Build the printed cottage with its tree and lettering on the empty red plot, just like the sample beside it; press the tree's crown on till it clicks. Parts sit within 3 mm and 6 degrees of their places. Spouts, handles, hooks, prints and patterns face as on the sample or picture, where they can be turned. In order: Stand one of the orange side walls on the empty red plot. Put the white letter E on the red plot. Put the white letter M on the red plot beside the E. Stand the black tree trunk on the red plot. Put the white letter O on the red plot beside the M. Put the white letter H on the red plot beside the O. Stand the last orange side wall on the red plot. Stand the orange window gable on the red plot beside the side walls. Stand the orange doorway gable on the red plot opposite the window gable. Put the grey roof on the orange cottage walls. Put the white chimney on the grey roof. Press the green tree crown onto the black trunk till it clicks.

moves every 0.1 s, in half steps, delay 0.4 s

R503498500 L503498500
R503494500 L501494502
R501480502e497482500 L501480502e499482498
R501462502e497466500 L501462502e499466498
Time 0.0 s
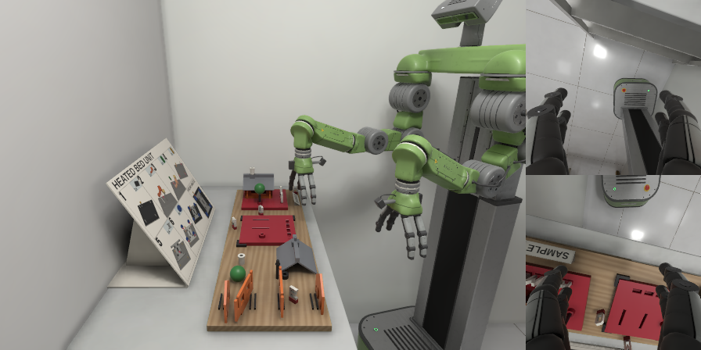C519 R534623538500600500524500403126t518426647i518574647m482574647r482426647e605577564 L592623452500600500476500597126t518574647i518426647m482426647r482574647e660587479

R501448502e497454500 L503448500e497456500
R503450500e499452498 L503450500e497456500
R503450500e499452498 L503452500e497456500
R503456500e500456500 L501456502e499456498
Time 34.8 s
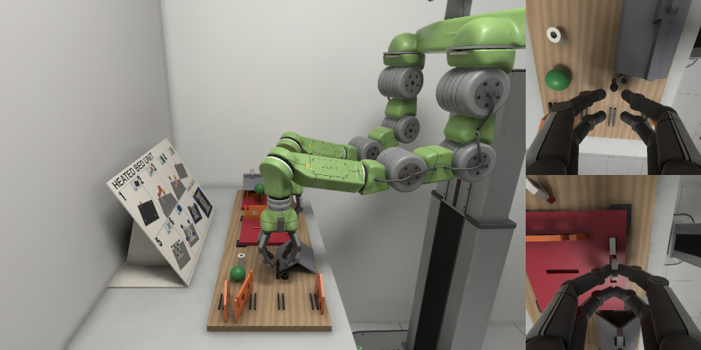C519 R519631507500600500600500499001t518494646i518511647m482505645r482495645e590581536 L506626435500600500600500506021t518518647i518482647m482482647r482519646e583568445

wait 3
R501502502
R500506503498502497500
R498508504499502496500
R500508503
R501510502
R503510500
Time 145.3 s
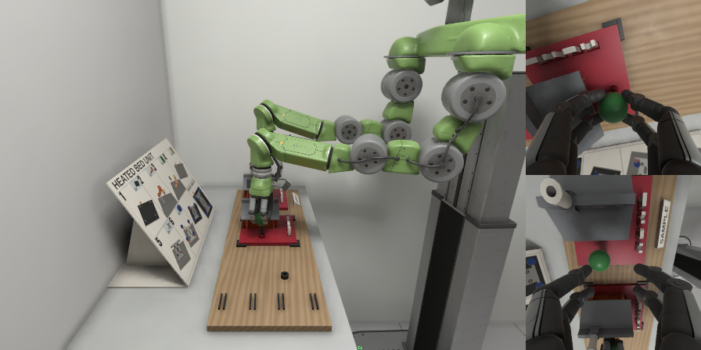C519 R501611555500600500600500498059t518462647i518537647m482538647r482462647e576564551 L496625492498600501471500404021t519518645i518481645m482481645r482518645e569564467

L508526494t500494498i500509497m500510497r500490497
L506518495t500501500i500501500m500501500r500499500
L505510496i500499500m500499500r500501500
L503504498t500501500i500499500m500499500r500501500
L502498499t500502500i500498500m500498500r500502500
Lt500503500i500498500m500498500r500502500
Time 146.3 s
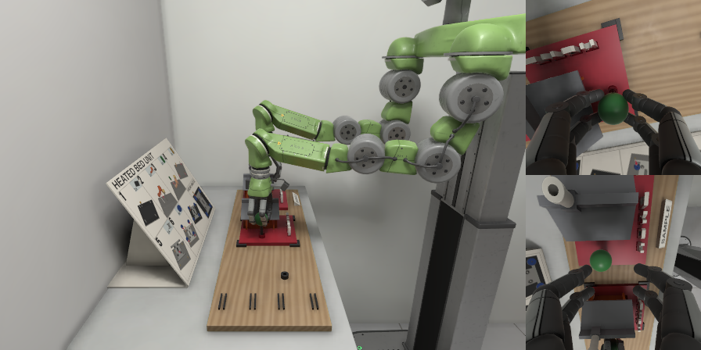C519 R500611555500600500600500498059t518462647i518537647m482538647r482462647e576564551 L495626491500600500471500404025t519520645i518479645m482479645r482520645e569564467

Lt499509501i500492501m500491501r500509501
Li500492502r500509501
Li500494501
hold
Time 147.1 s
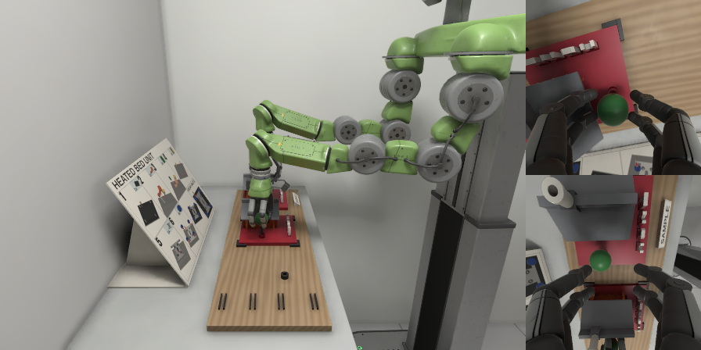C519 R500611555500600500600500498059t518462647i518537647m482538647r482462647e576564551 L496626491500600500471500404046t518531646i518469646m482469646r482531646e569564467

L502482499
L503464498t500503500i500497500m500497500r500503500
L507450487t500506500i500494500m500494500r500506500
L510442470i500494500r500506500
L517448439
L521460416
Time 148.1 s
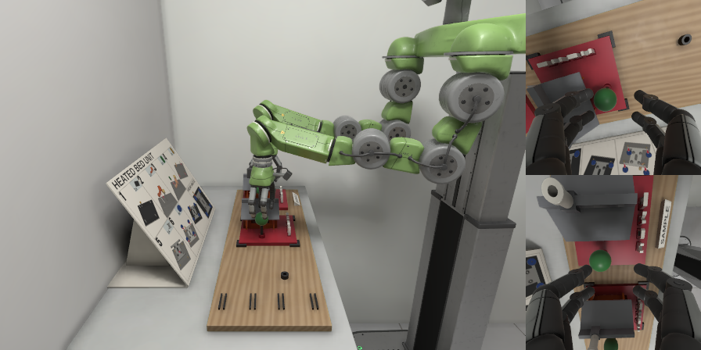C519 R500611555500600500600500498059t518462647i518537647m482538647r482462647e576564551 L497614485499600500472500404058t518537646i518463646m482463646r482537646e572559464

Re497500500 L505512486e499510496
hold
hold
hold
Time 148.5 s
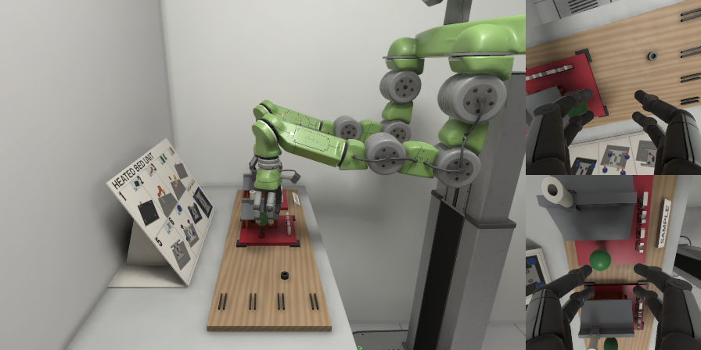C519 R500611555500600500600500498059t518462647i518537647m482538647r482462647e576564551 L501612469500600501471500404059t518537646i518462646m482463646r482538646e577561457

hold
hold
hold
hold
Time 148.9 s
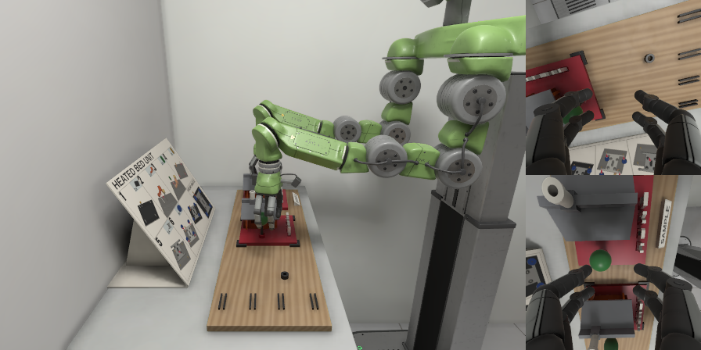C519 R500611555500600500600500498059t518462647i518537647m482538647r482462647e576564551 L501613467500600500471500404059t518537646i518462646m482463646r482538646e577562456

hold
hold
hold
hold
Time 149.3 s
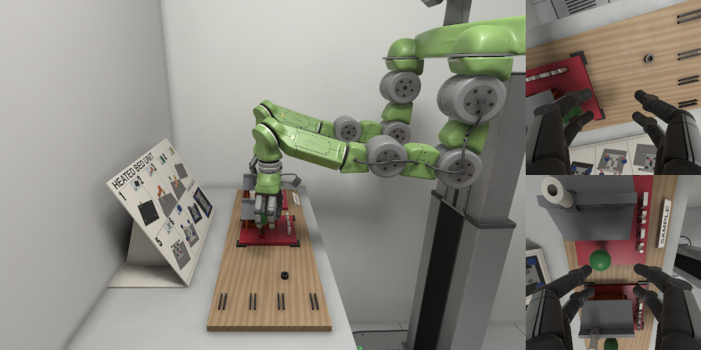C519 R500611555500600500600500498059t518462647i518537647m482538647r482462647e576564551 L501613467500600500471500404059t518537646i518462646m482463646r482538646e577562456

hold
hold
hold
hold
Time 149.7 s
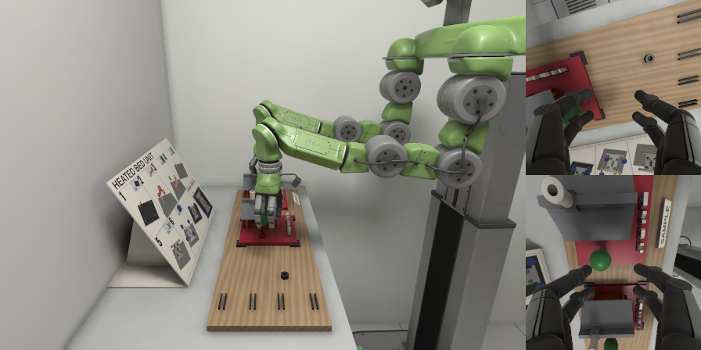C519 R500611555500600500600500498059t518462647i518537647m482538647r482462647e576564551 L501613467500600500471500404059t518537646i518462646m482463646r482538646e577562456

done
